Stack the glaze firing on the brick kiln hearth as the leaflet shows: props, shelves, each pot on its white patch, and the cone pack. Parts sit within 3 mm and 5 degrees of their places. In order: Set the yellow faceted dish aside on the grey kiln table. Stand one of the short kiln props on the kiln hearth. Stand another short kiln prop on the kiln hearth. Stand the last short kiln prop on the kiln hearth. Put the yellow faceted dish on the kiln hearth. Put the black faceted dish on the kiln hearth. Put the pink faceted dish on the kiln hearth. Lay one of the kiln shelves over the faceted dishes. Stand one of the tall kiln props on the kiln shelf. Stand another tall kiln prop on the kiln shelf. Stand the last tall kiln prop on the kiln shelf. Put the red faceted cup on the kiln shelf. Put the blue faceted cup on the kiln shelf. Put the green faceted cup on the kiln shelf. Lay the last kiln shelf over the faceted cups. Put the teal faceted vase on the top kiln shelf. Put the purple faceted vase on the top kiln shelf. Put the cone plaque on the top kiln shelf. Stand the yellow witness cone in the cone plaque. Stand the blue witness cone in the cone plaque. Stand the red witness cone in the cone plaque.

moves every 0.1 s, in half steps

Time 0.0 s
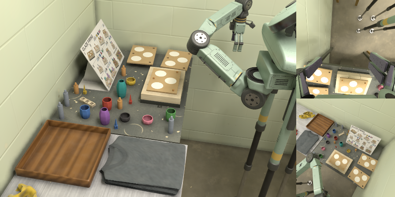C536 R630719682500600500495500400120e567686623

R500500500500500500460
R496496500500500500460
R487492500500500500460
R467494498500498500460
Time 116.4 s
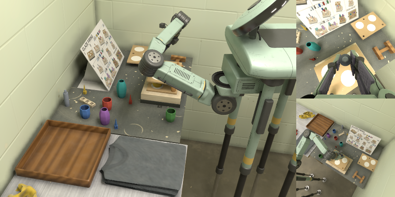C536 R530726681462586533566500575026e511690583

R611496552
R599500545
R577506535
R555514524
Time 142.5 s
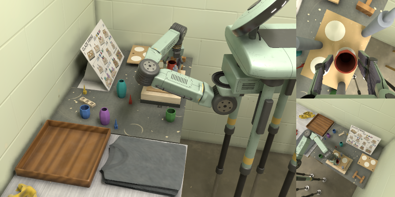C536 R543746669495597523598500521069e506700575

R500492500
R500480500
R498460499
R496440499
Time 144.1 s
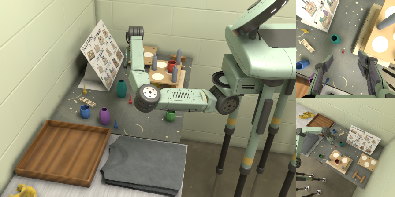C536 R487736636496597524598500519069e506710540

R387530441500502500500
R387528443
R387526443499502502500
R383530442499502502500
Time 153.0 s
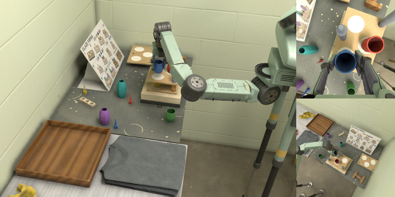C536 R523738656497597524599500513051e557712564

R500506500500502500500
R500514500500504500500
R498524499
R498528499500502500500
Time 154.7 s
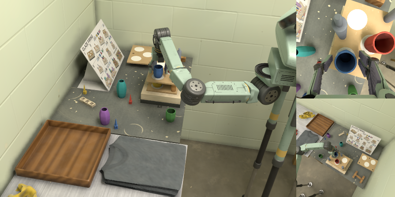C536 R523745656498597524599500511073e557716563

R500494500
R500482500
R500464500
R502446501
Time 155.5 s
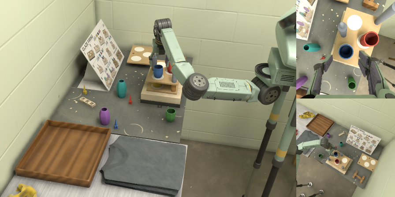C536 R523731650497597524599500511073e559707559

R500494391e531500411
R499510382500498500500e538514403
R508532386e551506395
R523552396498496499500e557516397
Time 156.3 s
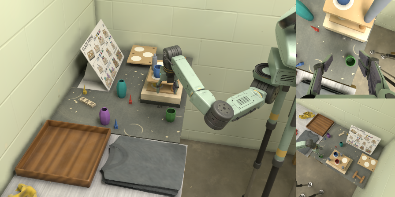C536 R533749609496597524599500514073e580718520

R537570458500498500500
R523562472
R511550487
R504534495
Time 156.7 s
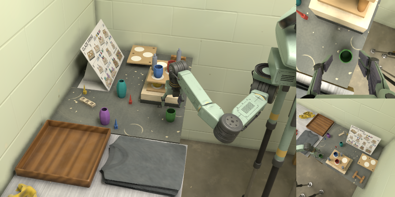C536 R539762602496597524599501515073e587726513

R501516498
R500506500
R500502500
hold
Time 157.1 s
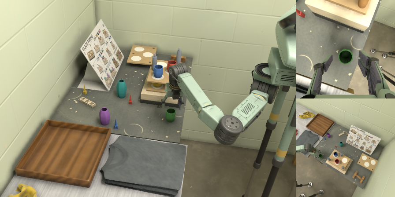C536 R539765602496597524599500515073e588727513

hold
R500510500
R500524500
R500540500
R500550500
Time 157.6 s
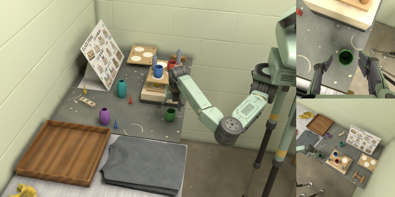C536 R539769602496597524599500515073e588730513

R500550500
R500540500
R502528501
R500516500
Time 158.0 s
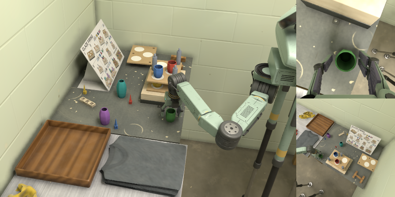C536 R539778602496597524599500515073e589734512

R500508500
hold
hold
hold
R500500500500500500472
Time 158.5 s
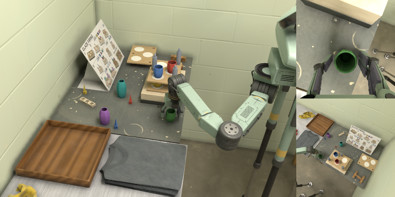C536 R539779602496597524599500515073e589735512

hold
hold
hold
hold
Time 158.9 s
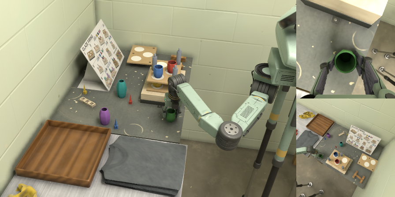C536 R539779602496597524599500515053e589735512

hold
hold
hold
R500494500500500500490
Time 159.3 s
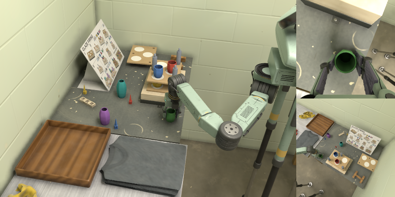C536 R539779602496597524599500515052e589735512

R500482500
R499460504
R497438508
R493416519500494500500
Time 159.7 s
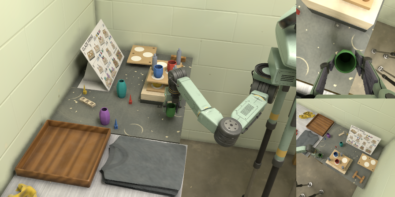C536 R539769603496597524599500516052e588730513

R487402536500486500500
R481392551500474500500
R481388557500462500500
R480394561500454500500e460420558
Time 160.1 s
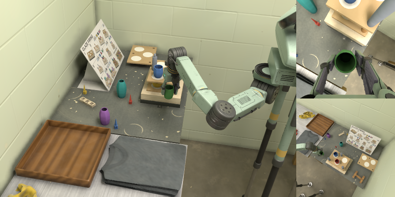C536 R535746614491597522593500537052e580715521

R475396568500448500500
R472408577500448500500
R468416586500446500500
R465428596501446503500
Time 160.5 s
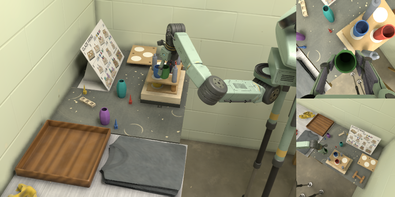C536 R529727631484597517572500570052e571697538

R466440605501446503500
R474450612501446503500e466460626
R486458614499448502500e471478630
R500468617499448502500e485474633
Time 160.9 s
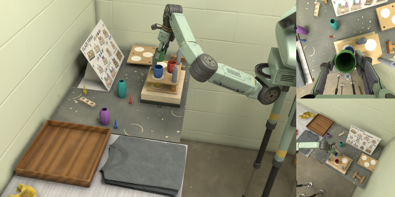C536 R524716655479597509539500592052e565686565

R514478618499448502500
R524498615501452503500
R521528610501460503500
R514560590499474502500
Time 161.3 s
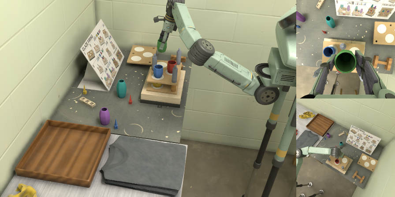C536 R528717679476597501508501600052e566682591

R511584574500484500500
R507588551
R503578531502498501500
R501560515
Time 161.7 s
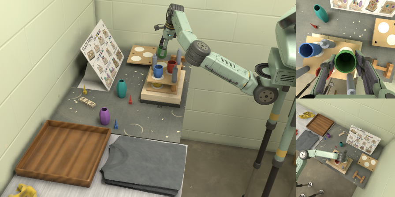C536 R530734689476597500502501600052e564689601

R500536504
R500520500
R500508500
R500504500
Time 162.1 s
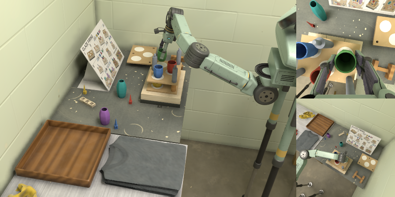C536 R530738689476597500502500600052e563691601

hold
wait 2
R501506498
R501514498500502500500
R498524499
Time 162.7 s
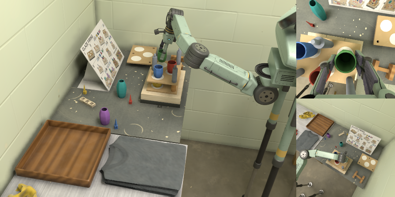C536 R530739689476597501503500600052e562692601

R498528499
R501526498
R500518500
R500512500
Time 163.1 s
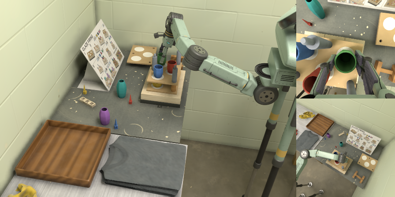C536 R530745689476597501503500600052e561694600

R500506500
R500504500
hold
hold
R500500500498502499516
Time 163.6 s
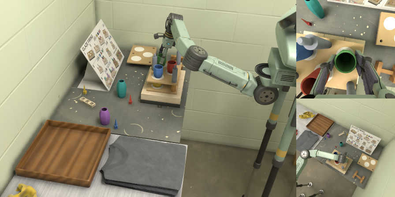C536 R530746689476597501503500600052e561695600

hold
R500500500500500500500
hold
R500500500
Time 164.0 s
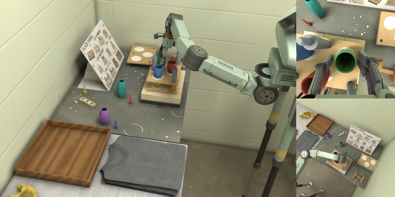C536 R530746689476597500504501600068e561695600

hold
R500494500
R500480500
R500460500
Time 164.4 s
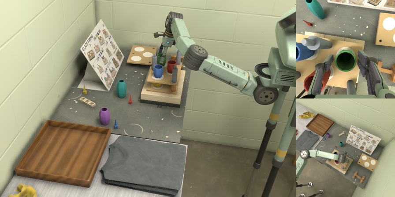C536 R530743689476597500504501600068e562694600

R501440503
R501432520499504504500
R504440548492512510500
R505458572484522520500
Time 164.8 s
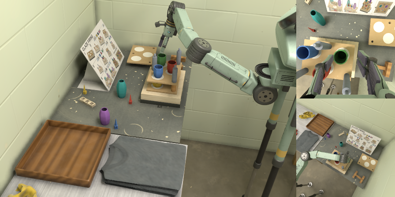C536 R530730695472596498510505599068e566688607

R505480585476534530500
R504496587472544535500
R503508580472546536500
R502516575471548538500
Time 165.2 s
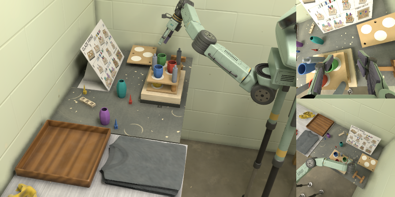C536 R531729713448585492535530589068e575688627

R502522575470548540500
R503526573471548538500
R503532573469548538500
R502536569469548538500
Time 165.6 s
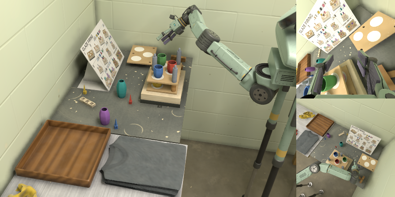C536 R531734728425566497550559563068e582691639

R504540570469550538500
R504542565470548536500
R504546565468548535500
R504550565467548537500e498546516
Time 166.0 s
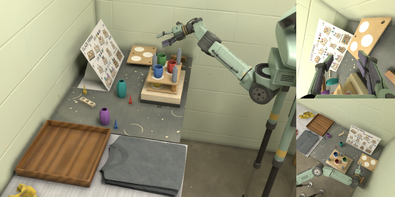C536 R532743742412545512547583529068e585697645

R503552561467548537500
R504560559469548533500
R506564560472544530500
R505572549478534524500
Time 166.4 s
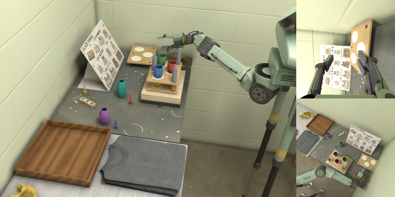C536 R533755755410529533530595496068e586706649

R503574527486522516500
R500564511493512508500
R499542502497506503500
R500522500
